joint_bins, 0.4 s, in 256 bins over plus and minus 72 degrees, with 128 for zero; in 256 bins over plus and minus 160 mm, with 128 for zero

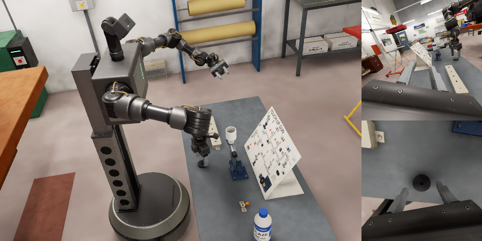R joints 89 26 -123 116 -60 -15 149, 411 -200 776, 0 0 -100, 47 -88 0, 72. L joints 68 61 -108 80 32 54 -125, 570 308 968, 27 -96 1, -85 -24 -47, 41. Torso joints 719. Base. Camera 482 -1408 1967, -10 79 -61, 99 3 -12

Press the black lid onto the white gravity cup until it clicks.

125 128 127 125 130 126 125 166 128 128 128 128 128 128 128 94 128 128 128 128
